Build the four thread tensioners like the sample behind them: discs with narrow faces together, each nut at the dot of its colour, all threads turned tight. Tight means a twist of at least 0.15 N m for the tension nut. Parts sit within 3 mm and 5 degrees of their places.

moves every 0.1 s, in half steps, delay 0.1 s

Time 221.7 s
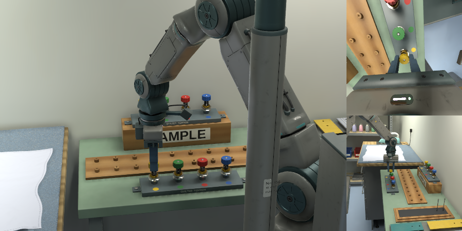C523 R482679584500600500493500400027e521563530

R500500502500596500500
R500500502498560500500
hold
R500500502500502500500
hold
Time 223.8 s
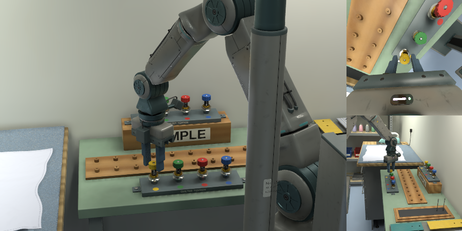C523 R481679584500600500579500439037e525563534

R500500500500394500500
R500500500500392502500
R500500498500392502500
R500500500500394500500
R500500500500394500500
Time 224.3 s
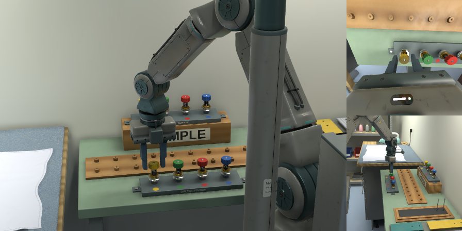C523 R482679584500600500594500535037e532564540

R500500500500394500500
R502500500500392500500
R500500500500392500500
R500500500500394502500
R500498500500394502500
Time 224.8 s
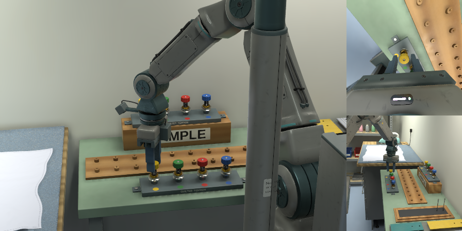C523 R482680584500600500520500598037e538566546

R500500500500392500500
R500500500502392500500e528516530
R500500500500394502500
R502500500500394502500
R500500500500394500500
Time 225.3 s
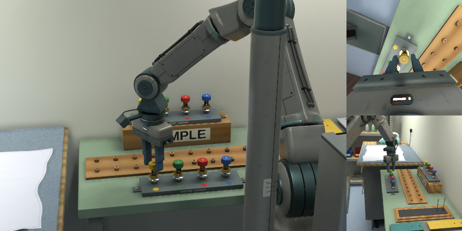C523 R482679584500600500428500569037e546569553

R500500498500392500500
R500500500500392500500
R500500500500394502500
R500500500500394502500
R502500500502400500500
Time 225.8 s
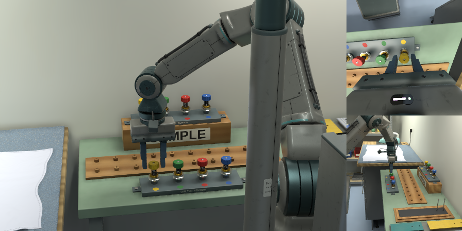C523 R481679584500600500403500476037e553575561

R500500500500438500500
R500500498500478500500
R500500500
hold
R500500500500502500463
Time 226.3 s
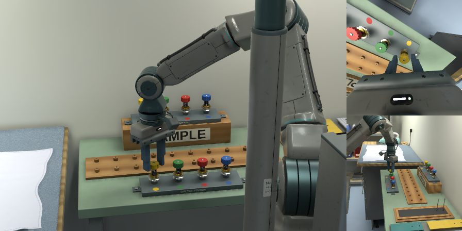C523 R482679584500600500425500433037e556579565

hold
hold
hold
R500500500500506500500
R500500500498544500500
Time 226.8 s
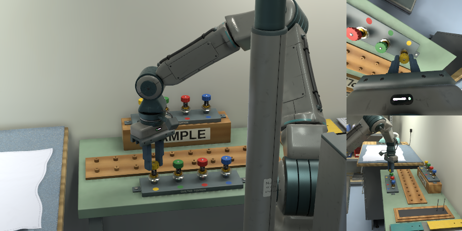C523 R482680584500600500425501434026e556579565

R500500500498586500500
R500500500500604500500
R500500500500606500500e477476473
R500500500500606500500
R500500500500608500500
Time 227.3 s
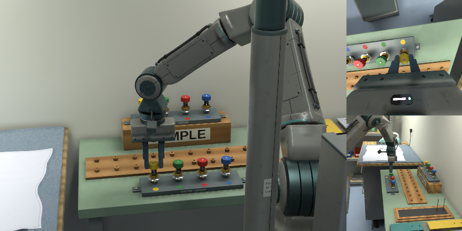C523 R482680584500600500400500501026e551573559

R500500500500608500500
R500500500500608498500
R500500500498606499500
R500500500498606500500
R500500500500608500500
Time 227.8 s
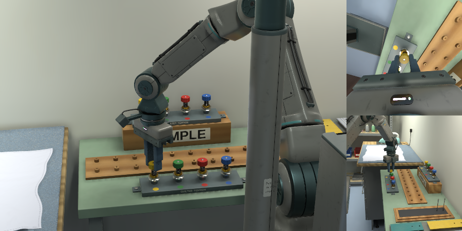C523 R482679584500600500448500585026e544568551

R500500500500608498500
R500500500500606498500
R500502500500606498500
R500502500498608500500
R500502500498608500500
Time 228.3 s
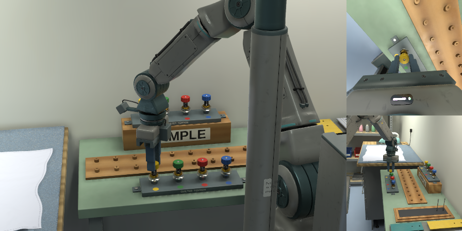C523 R482679584500600500544500590026e536565544

R500502500500606500500e481498484
R500502500500606500500
R500502500498608500500
R500502500498608500500
R500502500500608500500
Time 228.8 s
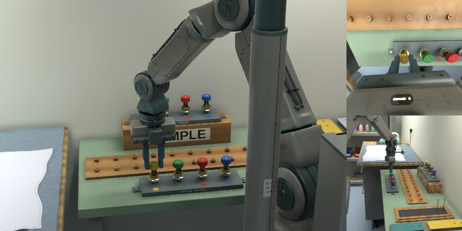C523 R482679583500600500599500510026e530563538

R500502502500606500500
R500502502500606500500
R500502502500608500500
R500502502500608500500
R500502500500606498500
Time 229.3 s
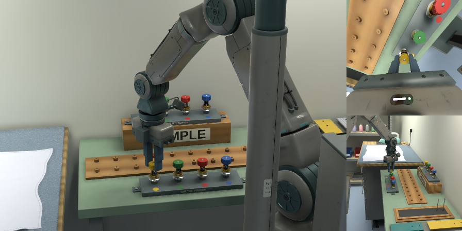C523 R481679583500600500561500421026e524563533

R500502500500606498500
R500502500500608500500
R500502502500608500500
R500502502500600500500
R500502502500562500500
